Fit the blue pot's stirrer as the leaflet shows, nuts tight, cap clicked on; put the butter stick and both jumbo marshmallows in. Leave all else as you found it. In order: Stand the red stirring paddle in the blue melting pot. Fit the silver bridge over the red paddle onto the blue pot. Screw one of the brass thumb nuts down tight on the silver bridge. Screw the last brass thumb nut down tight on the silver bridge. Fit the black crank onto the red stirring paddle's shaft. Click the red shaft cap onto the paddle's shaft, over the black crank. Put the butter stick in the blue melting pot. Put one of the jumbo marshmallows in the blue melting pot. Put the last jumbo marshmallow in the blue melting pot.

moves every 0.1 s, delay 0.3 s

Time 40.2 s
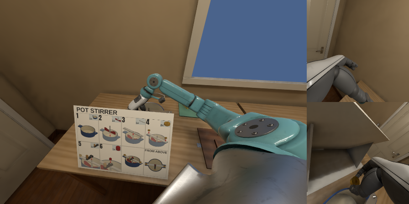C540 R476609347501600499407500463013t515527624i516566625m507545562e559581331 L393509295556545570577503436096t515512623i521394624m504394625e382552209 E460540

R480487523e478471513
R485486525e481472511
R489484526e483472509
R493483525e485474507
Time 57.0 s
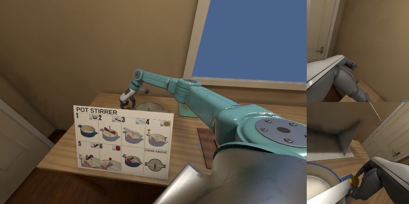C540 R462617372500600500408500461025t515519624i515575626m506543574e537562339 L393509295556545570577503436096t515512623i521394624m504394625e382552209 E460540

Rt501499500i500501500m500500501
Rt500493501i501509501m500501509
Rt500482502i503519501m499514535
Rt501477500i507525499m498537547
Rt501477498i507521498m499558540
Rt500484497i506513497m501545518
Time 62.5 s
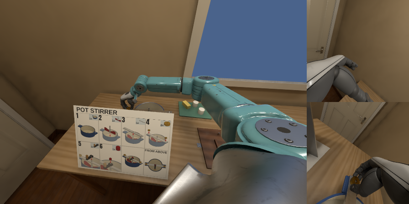C540 R462617372500600500409500542019t515530624i524564625m505564625e553560340 L393509295556545570577503436096t515512623i521394624m504394625e382552209 E460540

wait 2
R501499501500513500500
R501499501500527500500
R501499500500533500500
R500499501500534500500
R501499501500534500500
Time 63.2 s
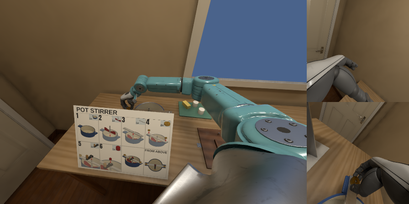C540 R462617372500600500415500552019t515530624i524564625m505564625e553560340 L393509295556545570577503436096t515512623i521394624m504394625e382552209 E460540

R501499501500532500500
R501499501500521500500t509529488i497484494
hold
hold
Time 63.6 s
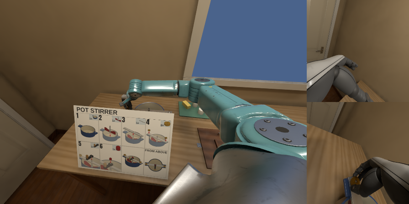C540 R462617372500600500448500585019t512530624i525564625m505563625e547563340 L393509295556545570577503436096t515512623i521394624m504394625e382552209 E460540

Rt512529488
hold
Rt506515496i498492498m500492497
R500498500500501500500t499500500i500499500m500499500
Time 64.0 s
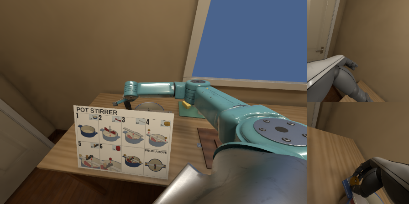C540 R462617372500600500459500591018t511530624i525563625m505563625e546563340 L393509295556545570577503436096t515512623i521394624m504394625e382552209 E460540

Rt500499500i500501500m500501500
Rt500499500i500502500m500502500
Rt500499500i500502500m500502500
R500500499t500498500i500503500m500503500
Rt502493500i499507500m500507500
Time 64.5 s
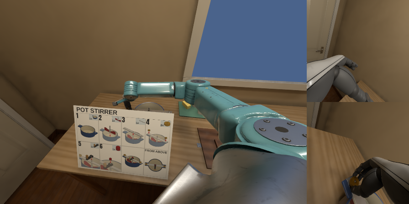C540 R462616372500600500459500591023t510527624i526565625m505565626e546563340 L393509295556545570577503436096t515512623i521394624m504394625e382552209 E460540

Rt504494500i499506500
Rt504496500i499504500m501504500
Rt503499500i499501500
R500501500500490500500i499501500m501501500
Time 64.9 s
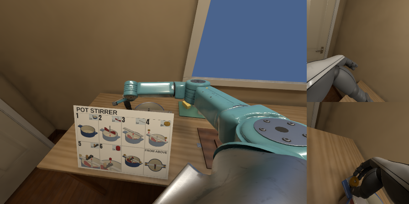C540 R462616372500600500459500591034t512522624i525571625m505571626e546563340 L393509295556545570577503436096t515512623i521394624m504394625e382552209 E460540

R500501500500473500500
R501500500500461500500e520490502
R501499500500457500500
R500499501500457500500
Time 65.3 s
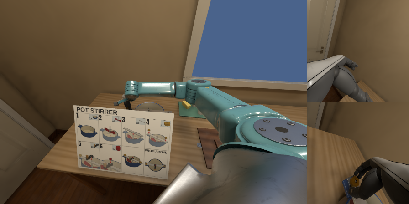C540 R462617372500600500444500583036t514521624i524573625m507573626e549563340 L393509295556545570577503436096t515512623i521394624m504394625e382552209 E460540

R500500501500458500500
R500499501500459501500
R500499500500459501500
R500500499500463500500
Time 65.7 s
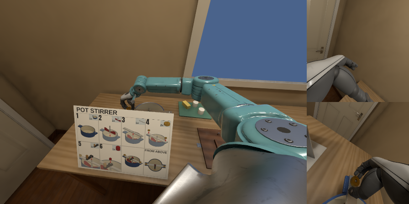C540 R463617372501600500407501536037t514521624i524573626m507573626e553560340 L393509295556545570577503436096t515512623i521394624m504394625e382552209 E460540

R499500499500477500500
hold
hold
R500500499500500500500t501504500i500496500m500495500
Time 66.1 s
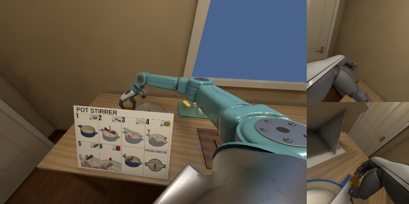C540 R462617372500600500401500489037t514521624i524573626m507573626e546561340 L393509295556545570577503436096t515512623i521394624m504394625e382552209 E460540

Rt501505500i500495500m500494500
Ri500495500m500494500
Rt500504500i500494500m500494500
Ri500495500m500497500
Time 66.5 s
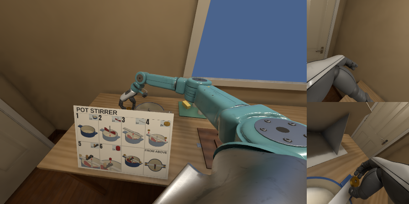C540 R462617372500600500401500488031t515524624i524570626m507569626e546562340 L393509295556545570577503436096t515512623i521394624m504394625e382552209 E460540

Rt500503500i500494500m500499499
Rt500501500i500498500m500497499
Rt501513497i499494498m499491497
Rt502521493i498490496m499487495
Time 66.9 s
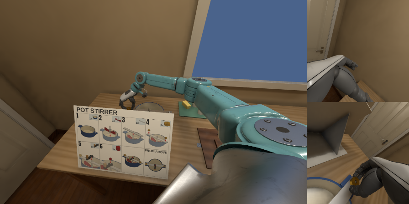C540 R462617372500600500401500488024t515527624i524565626m507567626e546562340 L393509295556545570577503436096t515512623i521394624m504394625e382552209 E460540

Rt502522493i498489496m499487495
R501500501500505500500t502522492
R501500501500520500500t502524491i498488496m500485494
R501500501500533500500t503527489i498487495m500484493
R501500501500540500500
R501500502500537500500t508527490m499482493
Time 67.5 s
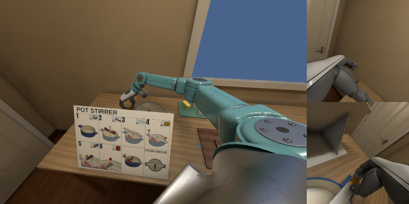C540 R462617372500600500400500494020t515529624i524563625m506566626e548561340 L393509295556545570577503436096t515512623i521394624m504394625e382552209 E460540

R501499503500523501500i497488496m498482492
Rt513527490
hold
hold
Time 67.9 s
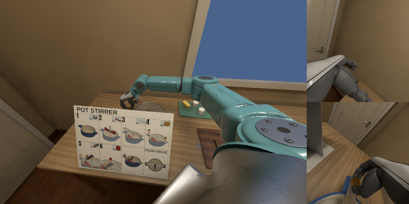C540 R462617371500600500409500541019t508530623i525562625m508566626e553560341 L393509295556545570577503436096t515512623i521394624m504394625e382552209 E460540

R501500500500512499500t513527489i497486495m499485494
R501500500500523499500e497498501
R501500500500528500500
R500500500500527500500
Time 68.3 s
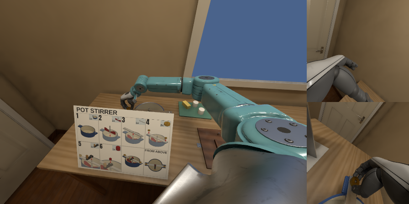C540 R462617372499600500411500546019t510530623i524563625m506564625e553560340 L393509295556545570577503436096t515512623i521394624m504394625e382552209 E460540

R500499500500519500500t514527489i497485494
hold
Rt515527490i496482494m501489495
hold
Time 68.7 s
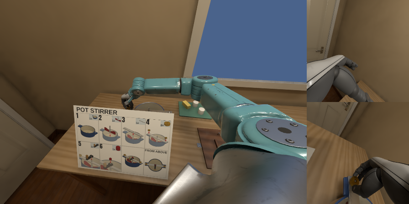C540 R463617372500600500432500574017t509531623i525565625m505562625e551560340 L393509295556545569577503436096t515512623i521394624m504394625e382552209 E460540

Rt516527489
Rt511520492i496485495m500491497
Rt508510499i496496500m499486489
Rt505489504i496516503m499479472
Rt502467502i494532501m499481460
Rt500461499i496535498m501486460
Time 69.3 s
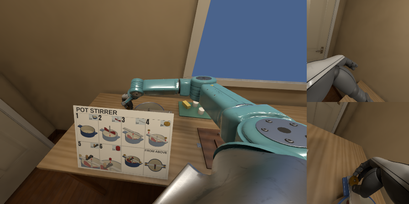C540 R463617372500600500435500576018t510531623i525566626m506562625e551560340 L393509295556545569577503436096t515512623i521394624m504394625e382552209 E460540

Rt502468497i495523496m501499477
Ri496512496m501500490
Rm500500494
Ri498505498
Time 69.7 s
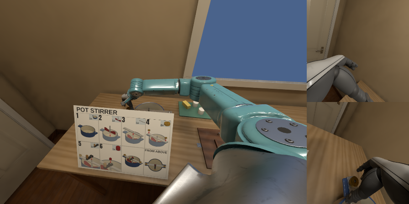C540 R462616372500600500435500576061t513494625i519599626m506543581e551560341 L393509295556545570577503436096t515512623i521394624m504394625e382552209 E460540

hold
Rt500499500m500500499
hold
hold
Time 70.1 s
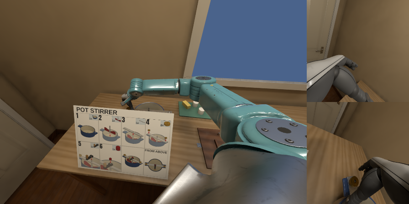C540 R462616372500600500435500576070t515488623i515602625m506543575e550560340 L393509295556545570577503436096t515512623i521394624m504394625e382552209 E460540

R500493500t500504501i500495500
R501485499t500510502i500490501
R505476498t500513501i500489500
R509471496500499500500t500513501
R517465492i500493499
R524462488500498499500t500506499i500490500e525480500
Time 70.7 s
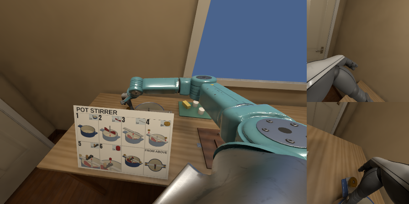C540 R463612371500600500435500576061t515493624i515594627m506543575e552558341 L393509295556545570577503436096t515512623i521394624m504394625e382552209 E460540

R528461486t500508499i500488500
R529460486500498500500t500509500i500489500
R529460486499498500500t500510500i500495500
R528461486t499500500
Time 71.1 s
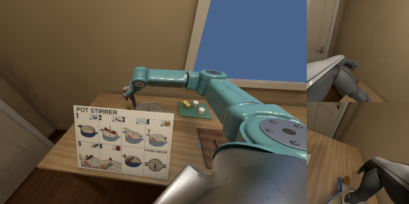C540 R470598368500600500434500575043t515505625i515583626m506543575e561551341 L393509295556545570577503436096t515512623i521394624m504394625e382552209 E460540

R526463487499499500500t500507499i500491498m500500498
R524466488500498500500t500500499i500498500m500501500
R518475491t500504500
R512483494t500504500i500499500m500500501
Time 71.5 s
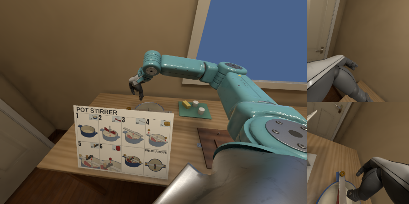C540 R482581362500600500432500574031t515513625i515576626m506543575e573545338 L393509295556545570577503436096t515512623i521394624m504394625e382552209 E460540

R506492498t501515498i501487497m500500498
Rt500501500i499500500m501500500
Rt500499501i500505501
R499500500m500500501
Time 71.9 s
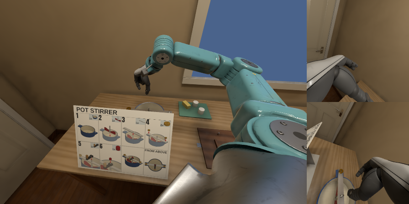C540 R489572359499600500431499572025t515518624i515572625m506543574e577542336 L393509295556545570577503436096t515512623i521394624m504394625e382552209 E460540

Rt500498500i500503500
hold
R499500499500499499500
R497501497500497499500
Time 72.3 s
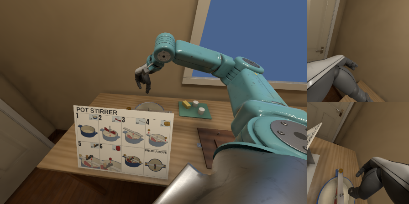C540 R489571358500600500431500572024t515520625i516574625m506544574e577542336 L393509295556545570577503436096t515512623i521394624m504394625e382552209 E460540

R495501495500495499500
R493502493500494499500e496504502
R492502491499492500500e494509502
R490502489499490500500e492512503
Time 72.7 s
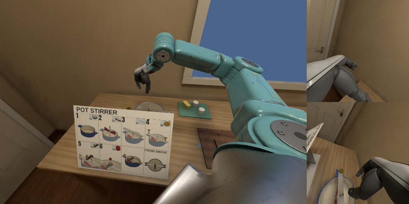C540 R488572358501600500429500571024t515519624i515574625m506544574e576542337 L393509295556545570577503436096t515512623i521394624m504394625e382552209 E460540

R489502487499488499500e489514504
R489503485499487499500e489516503
R489504484499486500500e489519502
R489504483499485502500e488522501
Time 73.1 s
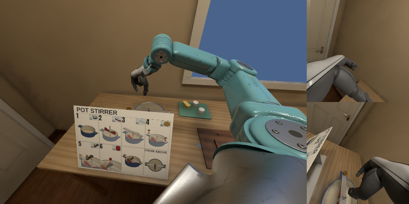C540 R485572354501600499421501561024t515519624i515574625m506544574e572547338 L393509295556545570577503436096t515512623i521394624m504394625e382552209 E460540

R490505483498485502500e488526500
R491505484497484503500e488528498
R494506485497484504500e490532495
R497507486497485506500e491537491
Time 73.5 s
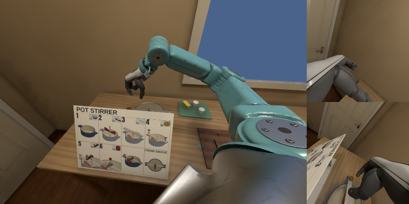C540 R480574347501600498410501543024t515519624i515574625m506544574e568555339 L393508295556545570577503436096t515512623i521394624m504394625e382552209 E460540

R500508488496485507500e493538488
R504510491496486507500e495539485
R509512495496489508500e498541481
R515515498496491509500e502542476
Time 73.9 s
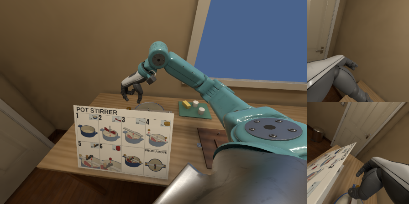C540 R478576340494600493403496522024t515519624i515574625m506544574e564570335 L393509295556545569577503436096t515512623i521394624m504394625e382552209 E460540

R521519501496493509500e505541471
R526522503497495509500e508539466
R532526505497497509500e511537462
R539530506498500508500e514534458
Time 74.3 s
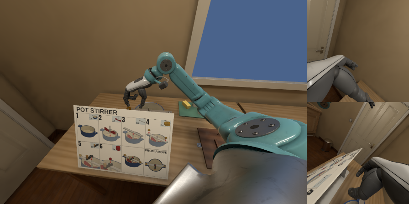C540 R482582338484598486401485507024t515519624i515574625m506544574e565587325 L393509295556545569577503436096t515512623i521394624m504394625e382552209 E460540

R546534505498503507500e517530454
R552536502499505505500e519525451
R557537499500506503500e521519449
R562537495501507500500e522514449
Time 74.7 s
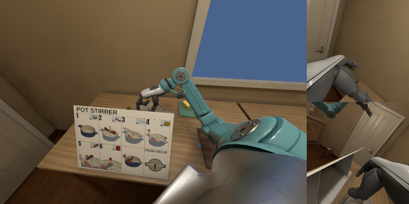C540 R496593340471594482404472505024t515519624i515574625m506544574e570602308 L393509295556545569577503436096t515512623i521394624m504394625e382552209 E460540

R567535490501508498500e523508448
R570533485502509496500e523503447
R571529481502509495500e522498448
R571524476502508493500e521493451
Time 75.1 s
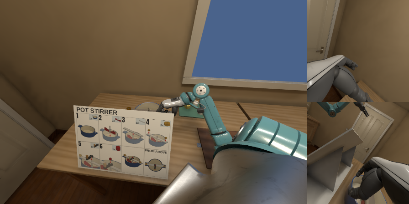C540 R520608339465593485407467514024t515519624i515574625m506544574e579609285 L393509295556545569577503436096t515512623i521394624m504394625e382552209 E460540

R570518473503508491500
R567513471503507490500
R562508470502506489500
R557503470502505489500
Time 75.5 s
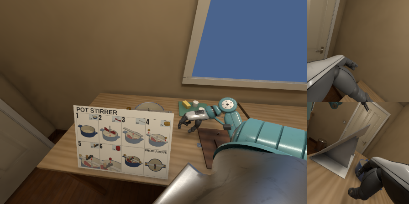C540 R550620330471595492407473525024t515519624i515574625m506544574e588606264 L393509295556545569577503436096t515512623i521394624m504394625e382552209 E460540

R552499471502504490500
R545496473501504490500
R538494476501503491500
R531493480501502492500
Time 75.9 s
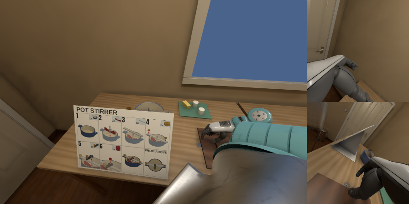C540 R576623318484599498407486532024t515519624i515574625m506544574e593600248 L393509295556545570577503436096t515512623i521394624m504394625e382552209 E460540

R525494483500502493500
R518495488500501495500
R510497493500501497500
R504499497
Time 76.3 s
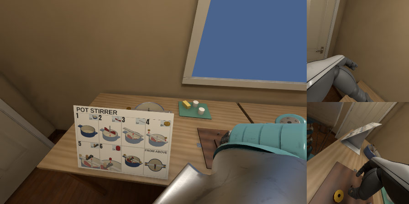C540 R592620308496600500407496536024t515519624i515574625m506544574e595594240 L393509295556545570577503436096t515512623i521394624m504394625e382552209 E460540

R501500499
hold
hold
hold
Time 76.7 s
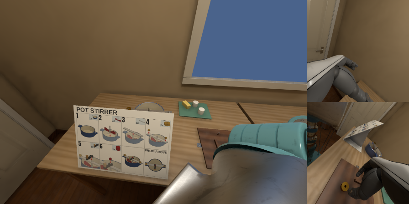C540 R596619305500600500407500538024t515519624i515574625m506544574e596593238 L393509295556545570577503436096t515512623i521394624m504394625e382552209 E460540

hold
hold
R499501500
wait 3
R500509500e502495495
R500517500e503492492
R501521500e500496494
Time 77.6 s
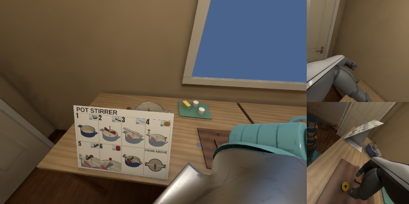C540 R596620305500600500407500538024t515519624i515574625m506544574e596593238 L393509295556545570577503436096t515512623i521394624m504394625e382552209 E460540

R501519500
R500512500
hold
hold
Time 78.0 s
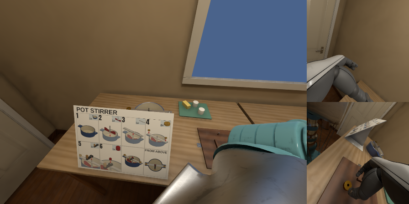C540 R596626305500600500407500538024t515519624i515574625m506544574e595591236 L393509295556545570577503436096t515512623i521394624m504394625e382552209 E460540

R500500500
hold
R500504500
R500510500
R500515500t500505500i500496500
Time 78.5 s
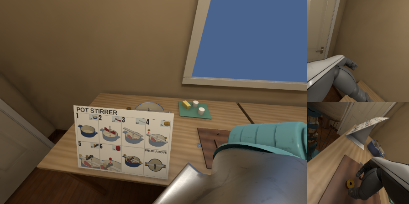C540 R596628305500600500407500538024t515519624i515574625m506544574e595592235 L393509295556545570577503436096t515512623i521394624m504394625e382552209 E460540

R500515500
R500512500i500496500
R500506500t500504500i500496500
Rt500503500i500496500
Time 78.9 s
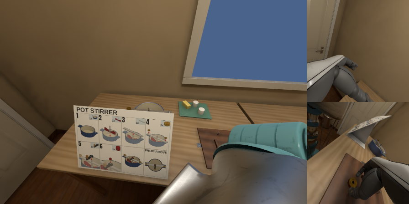C540 R596634305500600500407500538020t515522624i515571625m506543574e594593235 L393509295556545570577503436096t515512623i521394624m504394625e382552209 E460540

Rt500503500i500496500
Rt500503500i500496500
Rt500504500i500501500
Rt500501500i500498500
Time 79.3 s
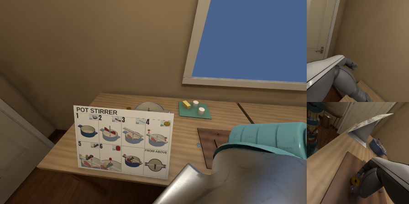C540 R596635305500600500407500538014t515527624i515567625m506543574e593594235 L393509295556545570577503436096t515512623i521394624m504394625e382552209 E460540

Rt500505499i500494499m500500499
Rt500509498i501488497m500500497
R500501500t501510497
Rt501512497i502488497m500500497
Rm500500497
R500500500m500500497
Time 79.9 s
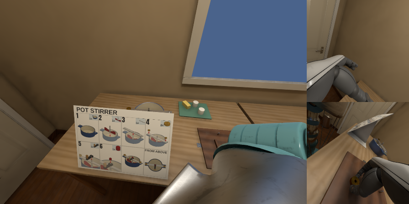C540 R596635305500600500407500538012t515528624i515566625m506543571e593594235 L393509295556545570577503436096t515512623i521394624m504394625e382552209 E460540

Rm500500497
hold
R499496501500499500500m500500497
R497489503
